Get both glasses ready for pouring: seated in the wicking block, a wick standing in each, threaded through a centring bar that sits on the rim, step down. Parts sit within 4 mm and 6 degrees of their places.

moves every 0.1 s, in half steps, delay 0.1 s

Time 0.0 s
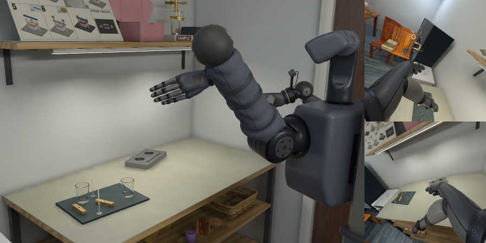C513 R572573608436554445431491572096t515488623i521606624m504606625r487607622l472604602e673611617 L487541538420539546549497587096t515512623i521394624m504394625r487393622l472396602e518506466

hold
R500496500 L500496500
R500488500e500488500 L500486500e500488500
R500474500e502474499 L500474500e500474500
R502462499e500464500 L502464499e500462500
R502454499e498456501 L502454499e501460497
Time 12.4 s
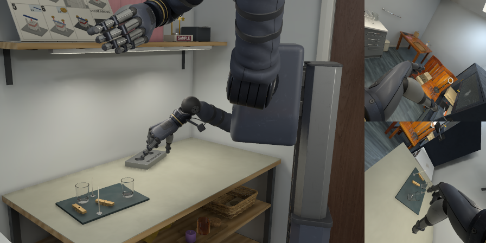C513 R477608581470591527425495434072t515488623i515605624m506544574r490540566l479539560e570593626 L459499438413538470466497594096t515512623i521394624m504394625r487393622l472396602e534464414

R502500499499500498500
hold
hold
hold
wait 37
R486508498t500502500i500496501
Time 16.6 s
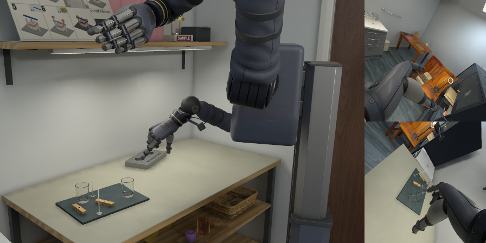C513 R477608581471592526425495434072t515488623i515605624m506544574r490540566l479539560e570593626 L459499438413539470466497594096t515512623i521394624m504394625r487393622l472396602e534464414

R469516496t500510502i500484502
R449524493501498502500t500513501i500483501
R435528493501496502500t500515501i500487501
R428534492501494502500t500511500i500496500
R428536492t500503500i500495500
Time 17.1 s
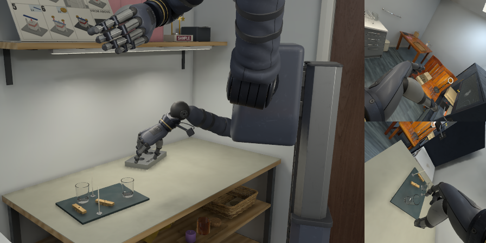C513 R465614580470592526427495432048t515503625i515588626m506544574r490540566l479539560e562595623 L459499438413539470466497594096t515512623i521394624m504394625r487393622l472396602e534464414

R435540491500496500500t500514500i501482499m500500498r500500497l500501498
R442544492500498500500t500504500i500498500m501500500r500500499l500501500
R461540495t501517499i501488499m500500498r500500498l500500498
R480532497t500496500i499509500m500500501r500500501l500500501
R493518499
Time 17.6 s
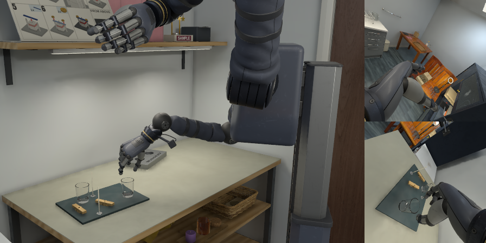C513 R450625578469592526428495431028t516517625i516576625m506544573r490540565l479539558e551597617 L459499438413539470466497594096t515512623i521394624m504394625r487393622l472396602e534464414

hold
hold
hold
R500510500
R503522501
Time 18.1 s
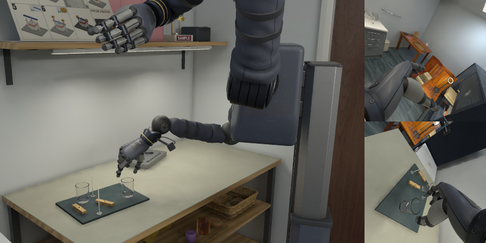C513 R450627578469591526428495431041t515509625i515585625m506544574r490540566l479539560e551598616 L459499438413539470466497594096t515512623i521394624m504394625r487393622l472396602e534464414

R503534501
R502538499
R502534499
R500524500
R500514500
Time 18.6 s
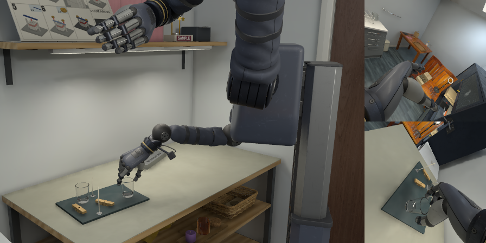C513 R450635578469592526428495431041t515509625i515585625m506544574r490540566l479539560e553599615 L459499438413539470466497594096t515512623i521394624m504394625r487393622l472396602e534464414

hold
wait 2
Rt500508500i500492500
Rt500511500i500488500
Rt500511500i500488500
Rt500508500i500494500
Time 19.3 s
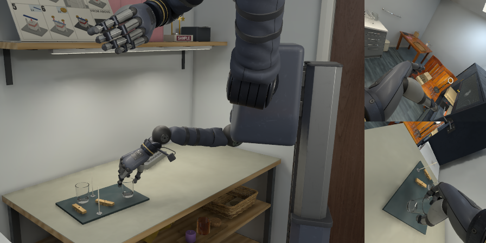C513 R450636578469592526428495431031t515514625i515578626m506544574r490540566l479539560e554599615 L459499438413539470466497594096t515512623i521394624m504394625r487393622l472396602e534464414

Rt500500499
Rt500505499i501492499m500500498r500500499l500500499
Rt501510498i502487498m500500497r500500497l501500497
Rt501512498i502487497m500500497
Rt501515497i502486497m500500497r500500497
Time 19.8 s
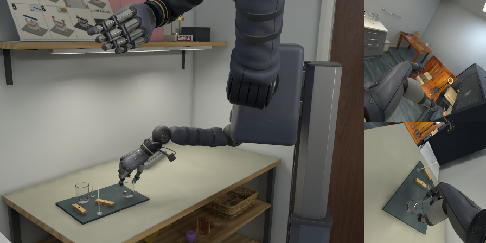C513 R450636578469592526428495431027t515517625i515574626m506544572r490540564l479539558e554599615 L459499438413539470466497594096t515512623i521394624m504394625r487393622l472396602e534464414

Ri501486497m500500497r500500497l501500498
Rm500500497l500500498
Rt501514498m500500497r500500497l500500498
Rm500500497r500500497l500500498
R500488500
R501470502m500500497r500501498l500501498
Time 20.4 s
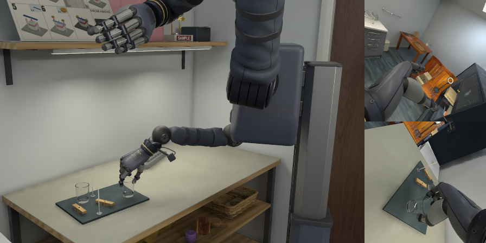C513 R450636578469592526428495431027t515517624i515573625m506544567r490540560l479540554e554599615 L459499438413539470466497594096t515512623i521394624m504394625r487393622l472396602e534464414

R501456520500504500500
R502450551500508500500
R504456581500512500500t500514498m500501498r500501499l500501499
R507468600500516500500e523478540
R506482607500520500500
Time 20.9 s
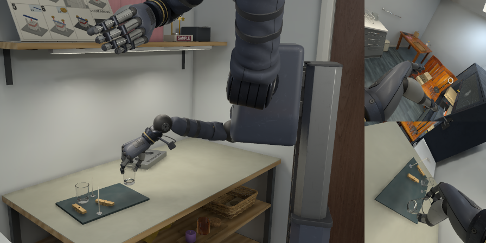C513 R451626588470591527424495435027t516517624i515573625m506544564r490541558l478541552e554595621 L459499438413539470466497594096t515512623i521394624m504394625r487393622l472396602e534464414

R507488609500522500500r499501499l500501499
R507490609500524500500
R506492610500524500500
R506492610500524500500
R506492612500526500500
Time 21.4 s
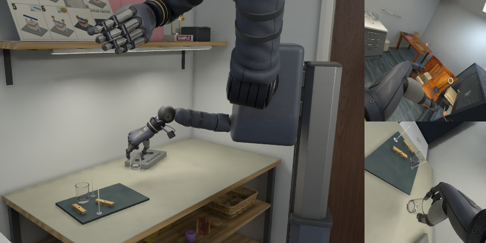C513 R453622617476592532413495452027t515517624i515573625m506545562r490542556l478542551e561589630 L459499438413539470466497594096t515512623i521394624m504394625r487393622l472396602e534464414

R506494612502528499500
R507496609502528499500
R506494607501526502500
R506494610501524502500
R506496612500524500500
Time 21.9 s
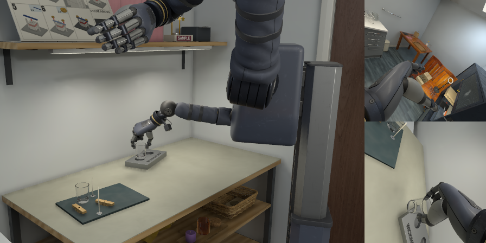C513 R455621648485592537403494475027t515517624i515573625m506545562r490542556l478542551e563584636 L459499438413539470466497594096t515512623i521394624m504394625r487393622l472396602e534464414

R506496612502524499500
R506498610502522499500e481488507
R506500610500520500500
R505506604501518502500
R505514597503516501500
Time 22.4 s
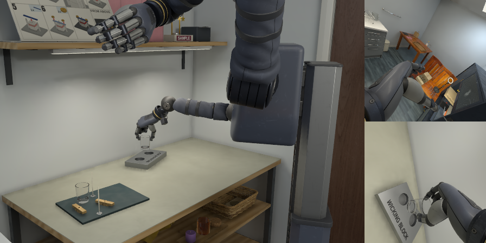C513 R456621678494592539400495496027t515517624i515573625m506545562r490542556l478542551e559580639 L459499438413539470466497594096t515512623i521394624m504394625r487393622l472396602e534464414

R505522574502510499500
R503528546500504500500
R501524520
hold
R500500500
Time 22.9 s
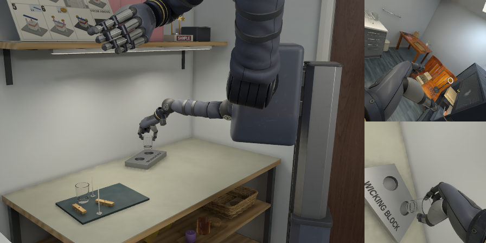C513 R457626696496592539400495504027t515517624i515573625m506545562r490542556l478542551e553577640 L459499438413539470466497594096t515512623i521394624m504394625r487393622l472396602e534464414

hold
hold
R504508500
R506516499502502499500
R506520499
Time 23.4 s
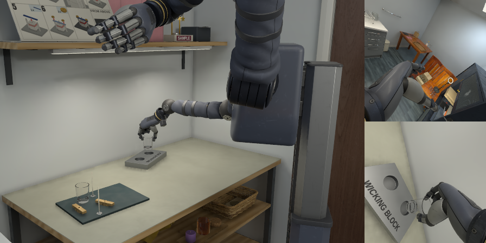C513 R458627696496592540400494504027t515517624i515573625m506545562r490542556l478542551e553577640 L459499438413539470466497594096t515512623i521394624m504394625r487393622l472396602e534464414

R504522500
R502524499
R501524497
R500522500
R500518500
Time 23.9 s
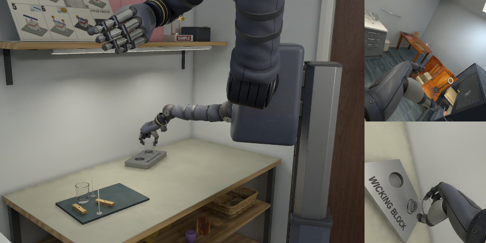C513 R459633696497591541400495504027t515517624i515573625m506545562r490542556l478542551e552579638 L459499438413539470466497594096t515512623i521394624m504394625r487393622l472396602e534464414

R500508500
hold
hold
hold
R500500500t500507499i501493499
Rt501500500i500499500
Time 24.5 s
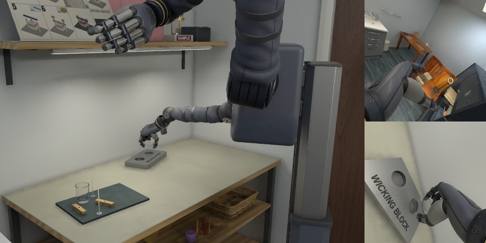C513 R459636696497591541400495505027t515517624i515573625m506545562r490542556l478542551e552580638 L459499438413539470466497594096t515512623i521394624m504394625r487393622l472396602e534464414

Rt500498500i500502500
Rt500497500i500503500
Rt500497500i500504500
Rt500493500i500508500m500499503r500499502l500499501
Ri500508500m500499507r501497503l501498505
Rt500496500m500498507r500499506l500499503
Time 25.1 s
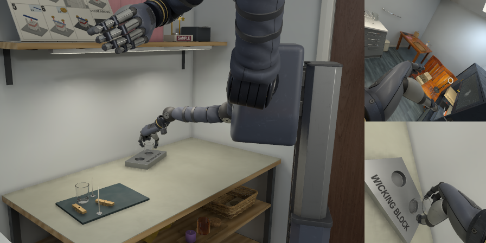C513 R459636696497591541400495505035t515512624i515579625m506544563r490542557l478542551e551580638 L459499438413539470466497594096t515512623i521394624m504394625r487393622l472396602e534464414

Rm500499507l501498505
Rm500500505r500500503l501499504
R500490500m500501504r500500502
R500474500r500500502
R496454488500498500500r500500502l500500502
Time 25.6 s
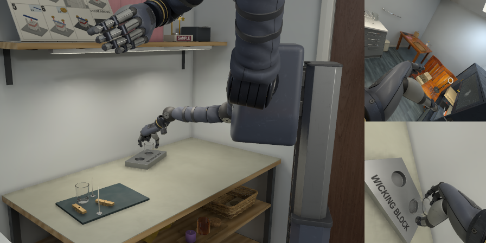C513 R458635696497591541400495504041t515508624i515585625m506543573r490540563l479539558e552580638 L459499438413539470466497594096t515512623i521394624m504394625r487393622l472396602e534464414

R490440467500496500500r500500502
R480444440500494500500r500500502
R471458418500494500500
R464472406500492500500
R462480400500490500500
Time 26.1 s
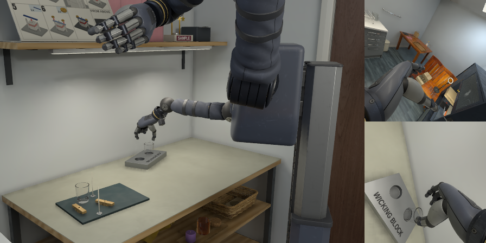C513 R454622684495591541400495501041t515508624i515585625m506544574r490540566l479539560e555579639 L459499438413538470466497594096t515512623i521394624m504394625r487393622l472396602e534464414

R462484398500488500500
R462486398502488499500
R463488400502488499500
R463488400500486500500
R463488400500486500500
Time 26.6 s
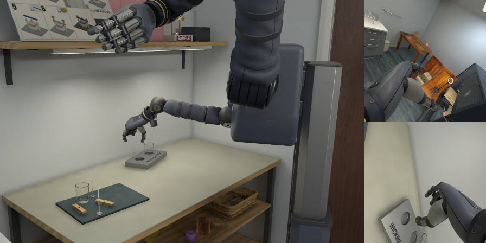C513 R444618656491591541401495490041t515508624i515585625m506544574r490540566l479539560e551584633 L459499438413539470466497594096t515512623i521394624m504394625r487393622l472396602e534464414

R462488400500486500500
R462490398501486502500
R463492400501486502500
R463490400500486500500
R463490400502486499500
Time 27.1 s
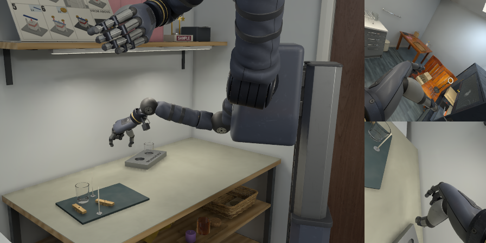C513 R434615629485590540403494477041t515508624i515585625m506544574r490540566l479539560e541589625 L459499438413539470466497594096t515512623i521394624m504394625r487393622l472396602e534464414

R462490398503486501500
R463492400500486500500
R463494400500486500500
R463494400501486502500
R463494400501488502500
